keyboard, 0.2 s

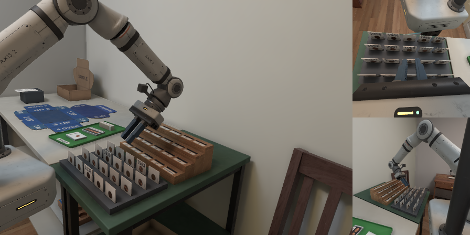R -135 294 734, -56 72 -41, -73 -19 66, 18. Base. Camera 1238, 2 28 96, 100 -8 0

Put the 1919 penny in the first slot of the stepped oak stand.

> a2 f1 w1 i4 q1 l3
